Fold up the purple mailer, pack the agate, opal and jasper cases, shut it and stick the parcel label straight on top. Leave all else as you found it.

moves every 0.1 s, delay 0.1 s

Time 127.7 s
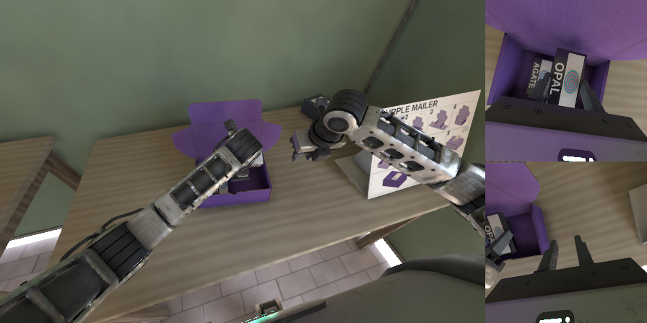C549 R544596336495594534599500514032e606565282 L500613341493588547599501514056e451581269 E485549

L500539500
L499536499
L500528500
L500519500
L500511500
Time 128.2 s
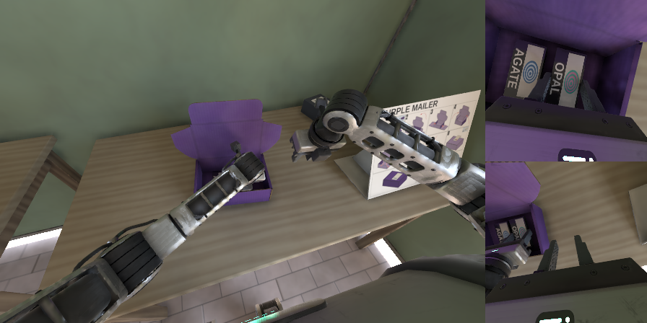C549 R544596336495594534599500514032e606565282 L501631341493588546599500514056e453584265 E485549

L500506500
hold
hold
L500501499500499500516
hold
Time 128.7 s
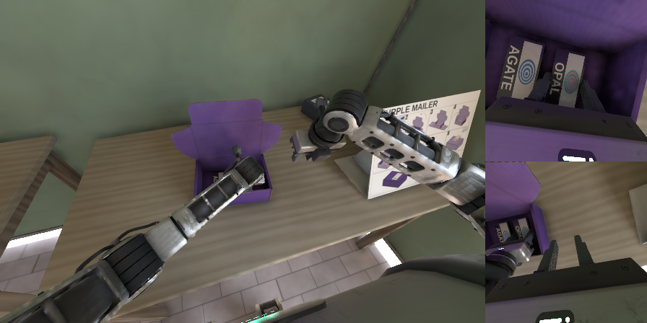C549 R544596336495594534599500514032e606565282 L501633341493588547599500514057e453584265 E485549

hold
hold
L499497501
L499488501e495497505
L500477500
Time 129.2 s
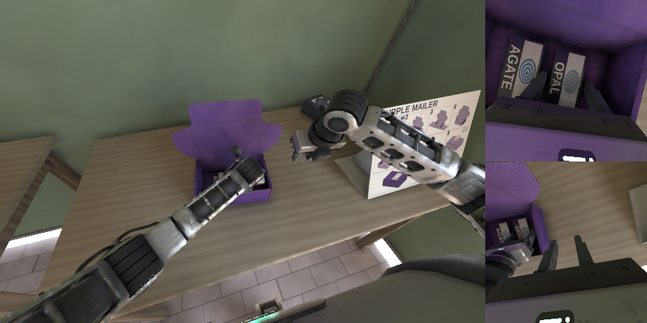C549 R544595336495594534599500514032e606565282 L501631341493588547599500515072e452584265 E485549

L501463500
L500452500
L500449500
L495453500501498498500
L480467497506492493500
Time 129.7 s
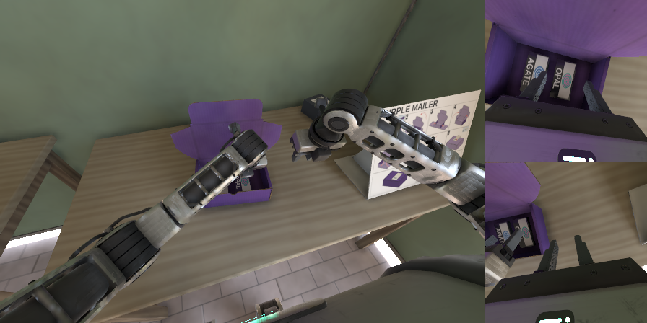C549 R544595336495594534599500514032e606565282 L500607341494588547599499516072e451580270 E485549

L462479494512485488504e465517481
L447481492516479483500e456524469
L440478491519476480500e457525460
L436476489520475479500e461522454
L435475489520475479504e467518452
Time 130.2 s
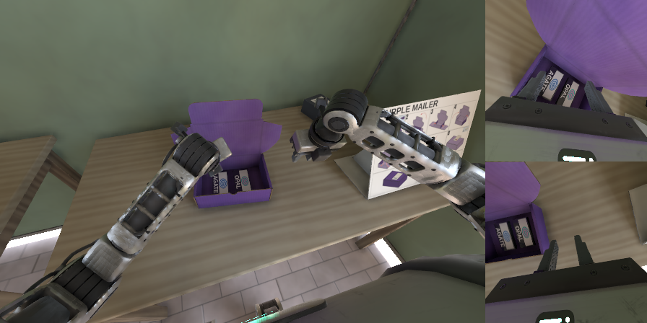C549 R544595336495594534599500514032e606565282 L472595336497571570580460544076e430591253 E485549

L435475489521474479500e474514452
L443478491518477482500
L467487495510487490500
L490497499
hold
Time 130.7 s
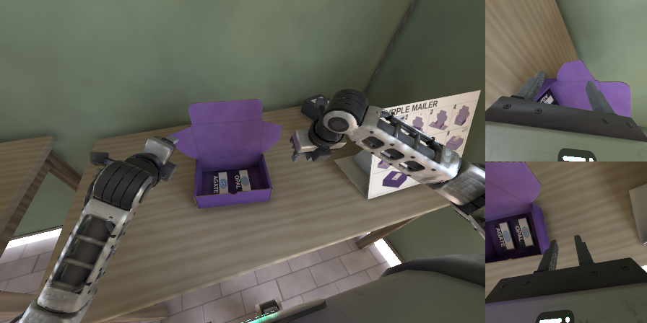C549 R544596336495594534599500514032e606565282 L449586333490554583551431551080e422595237 E485549

L501501500
B499500499
B494500491
B485500478
B476501465
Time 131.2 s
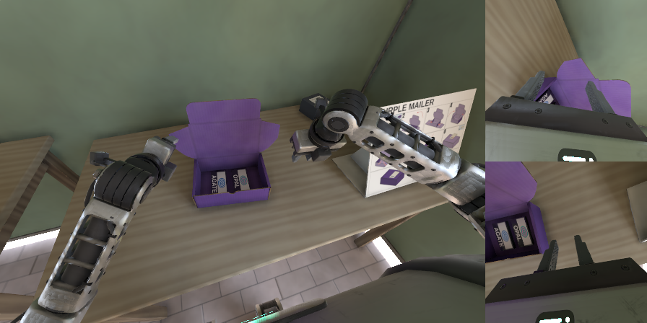C549 R544596336495594533599500514032e605565284 L450586333490554583551431551080e422595237 E485549

R502499498 L502499499 B468501453
B461502442
B455503434
L501499499 B452503429
B450503427
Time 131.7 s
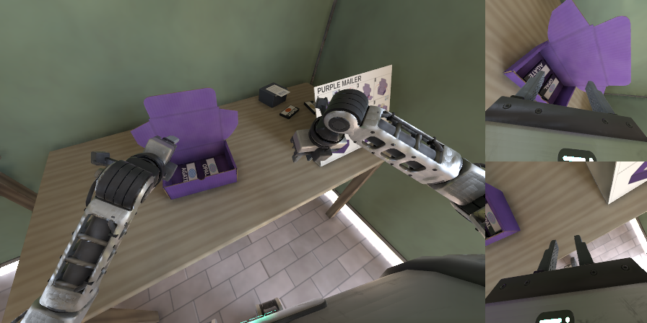C549 R544595336495594534599500514032e606565282 L450586333489554583551431551080e422596237 E485549

L500500500500501500500 B450504426
B452504428
R500500499 B455503433
B460502441
R500500501 B467502450
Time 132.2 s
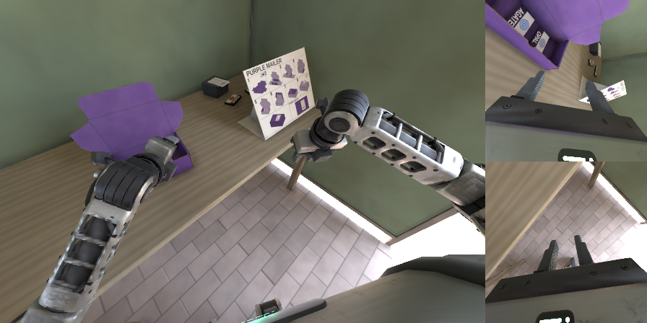C549 R545596336495594534599500514032e606565281 L450586333490554583552431551080e422596237 E485549

B474501461
L498501501 B483500474
R499501501 B492500488
R498501501 L498501500500499500500 B501500494
L498501500 B510500489
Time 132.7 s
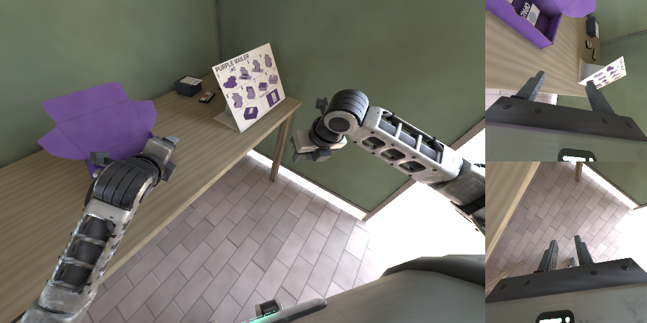C549 R544595336495594534599500514032e606565282 L450586333489554583551431551080e422596237 E485549

B519500478
R501501501 L502501502 B528499467
L501501502500501500500 B535498457
B542498448
B549498441
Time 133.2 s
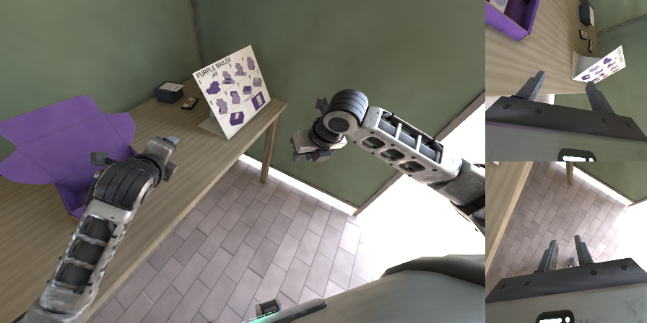C549 R544595336495594534599500514032e606565282 L450586333490554584552431551080e422596237 E485549

B554497434
R501501501 L501500501 B558496429
B562495425
R501500500 B564495422
L500501501 B565495421
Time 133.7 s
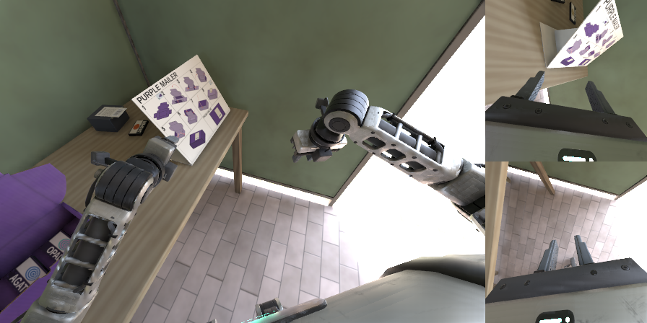C549 R545596336495594534599500514032e606565281 L450586333490554584552431551080e422596237 E485549

B564495422
B562496424
B560496427
B556496432
B551497438
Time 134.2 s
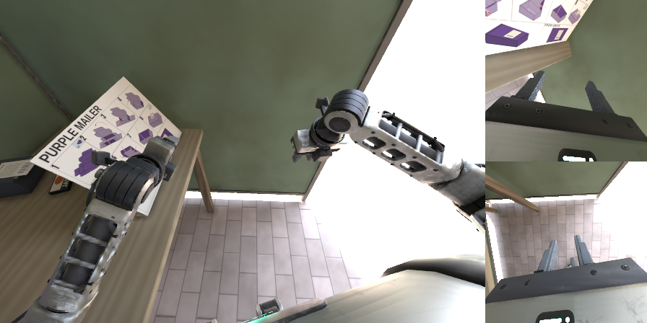C549 R545596336495594534599500514032e607565281 L450586333490554583552431551080e422596237 E485549

B544498446
B537498454
B530499463
R500500500 L500499499 B522500473
B513500484
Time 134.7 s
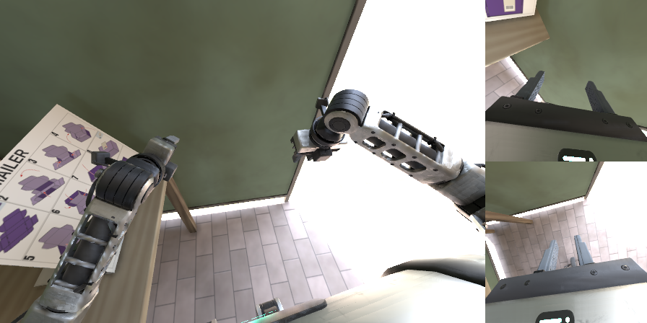C549 R545596336495594534599500514032e606565281 L450586333490554583552431551080e422596236 E485549

R498499499 L498499498
hold
hold
hold
hold
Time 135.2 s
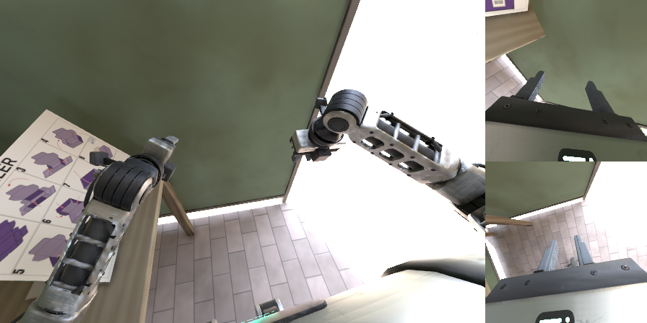C549 R544596336495594534599500514032e606565282 L450586333490554584552431551080e422596236 E485549

hold
hold
E507500
E525499
E553499
E584498
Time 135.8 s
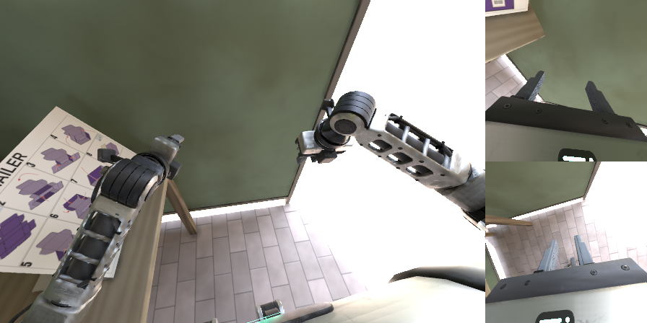C549 R554596331498594534600500505032e610565272 L459586337498554584556431546080e423596243 E490548

E612498
E636498
E652498
E662497
E663497
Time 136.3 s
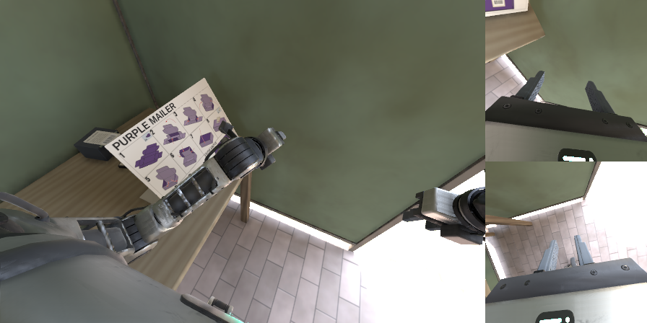C548 R608596270521594527579500438032e612566188 L541586337554554565572431498080e452596291 E531548

E656497
E640498
E618498
E590498
E558499
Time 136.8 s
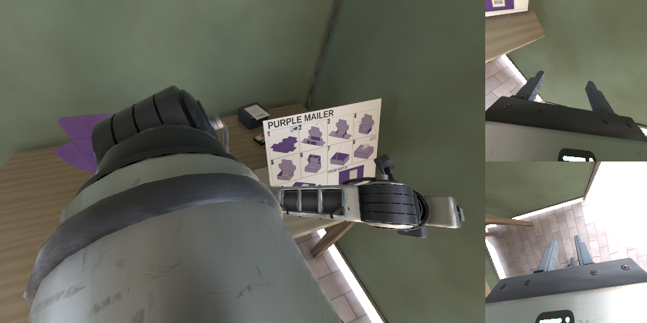C547 R609596187534594506517500401032e556566124 L603586281583554512552431450080e506596306 E574547

hold
hold
hold
hold
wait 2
L500499502
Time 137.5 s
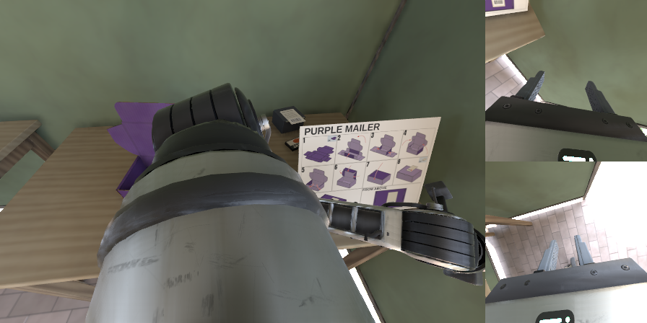C547 R604596176534594502507500400032e545566118 L608586270584554503547431445080e514596305 E580547

L498494512500501500500
L496487524501503501500
L493483533501504501500
L493480539501504501500
L492477544502504501500e492481539
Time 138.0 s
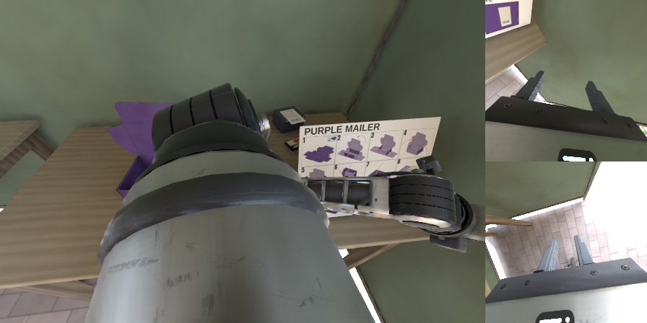C547 R604596176534594502507500400032e545566118 L606579284583555500545432441080e512592316 E580547

L492474548502505501500
L491474550502505502500
L491475550502505502500
L491475550502505502500
L491474550501505501500
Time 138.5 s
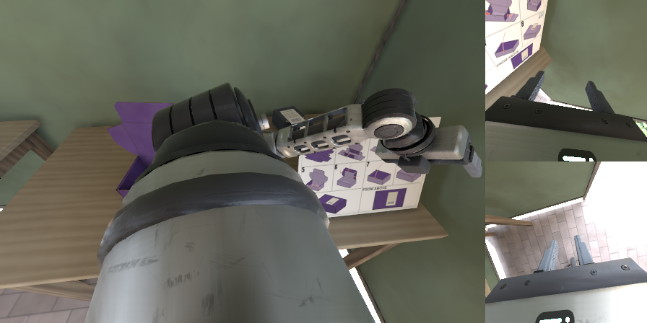C547 R604596176534594502507500400032e545566118 L601565311582558494541436435080e505579337 E580547

L491474549501505501500
L491475549502506502503
L491475549502506502500
L491475550502505501500
L491479549502504502500
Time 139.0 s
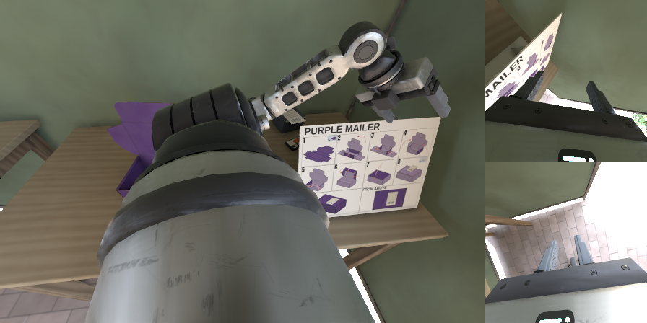C547 R604596176534594502507500400032e545566118 L596551338579560488535439429083e499566347 E580547

L490485547503504503500
L488497544504503504500
L487509541505503505500
L486523538507502506500
L484535535508500508500
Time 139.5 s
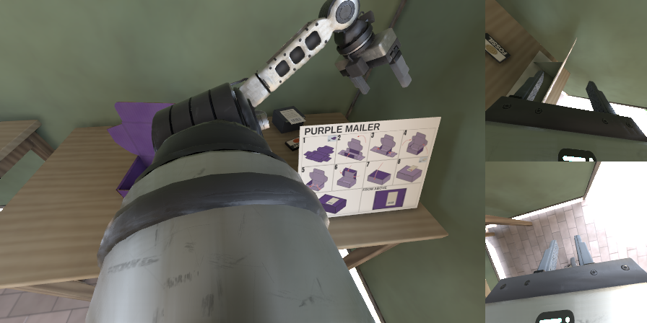C547 R604596176534594502507500400032e545566118 L590552362573567488534448422083e495559351 E580547

L483544533509500509500
L482547532510500509500
L482548532510499509500
L482548532510499509500
L482548532510500509500
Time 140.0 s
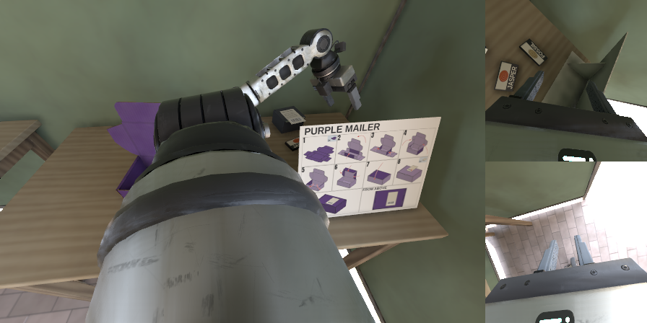C547 R604596176534594502507500400032e545566118 L580577380561579501542469415083e488563349 E580547

L482548532509500509500
L482548531509500509500
L482547531510500509500
L483546528509499509500
L486543525507499507500
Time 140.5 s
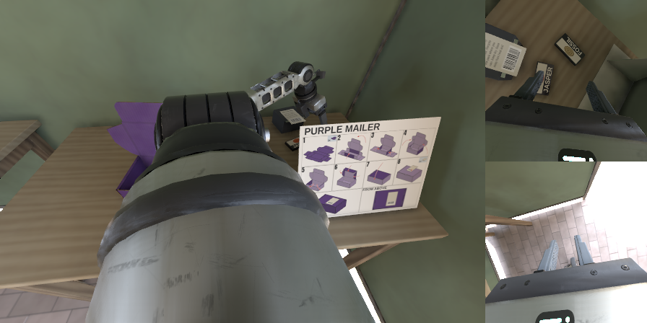C547 R604596176534594502507500400032e545566118 L571603397547587515545491411083e486566347 E580547

L490540519506500505500
L492536513505500504500
L495529508
L498521504
L500515501
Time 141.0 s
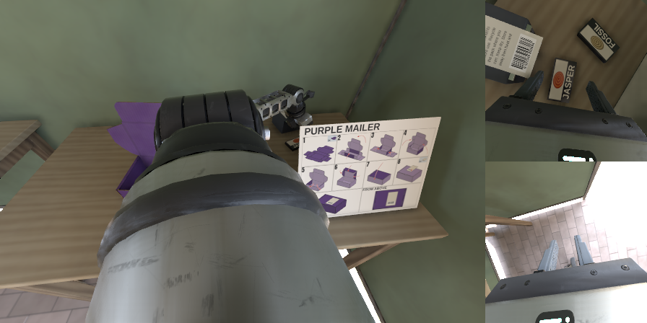C547 R604596176534594502506500400032e545566118 L567621403542588521545500411083e489569345 E580547

L500509500
L500504500
hold
hold
L499511500500499501495
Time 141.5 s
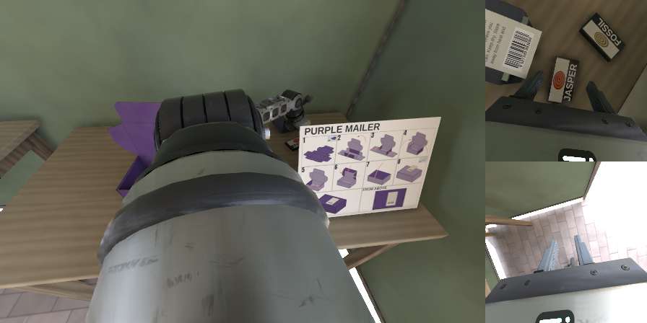C547 R604596176534594502506500400032e545566118 L567624403542588521545500411083e489570345 E580547

L498522500
L498524500
L499518501500500500492
L500512500
L500507500
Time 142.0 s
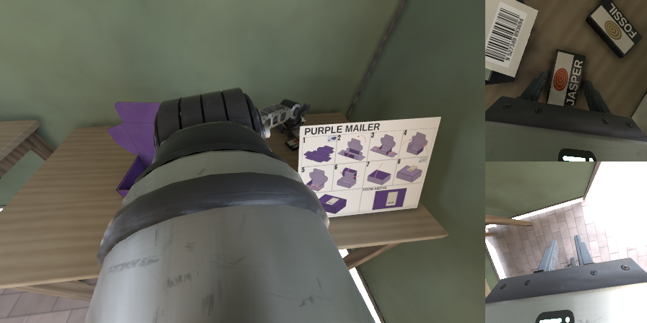C547 R604596176534594502507500400032e545566118 L566634404541588521546500411070e492573342 E580547

hold
hold
L500500500500500500482
L500500500
hold
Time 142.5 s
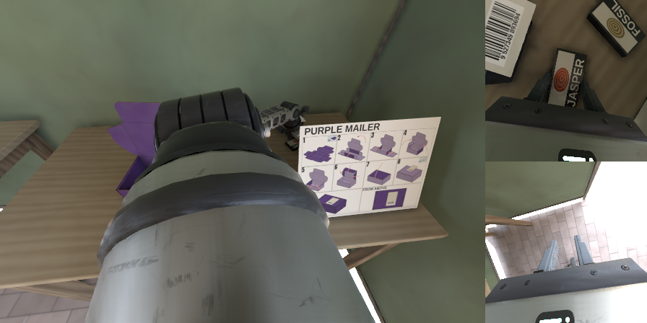C547 R604596176534594502506500400032e545566118 L566634404541588521546500411056e493574342 E580547

hold
L500500500500500500494
hold
L500499500
L500494500
L500486500
L500474500
L500467500
L500477500
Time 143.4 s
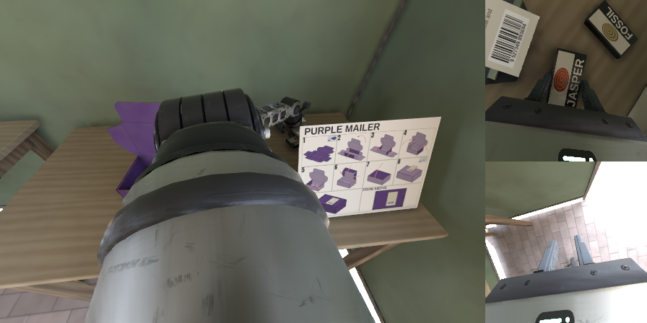C547 R604596176534594502506500400032e545566118 L566626404541588522546500411056e489570344 E580547

L500492500
hold
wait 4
L499501500
hold
hold
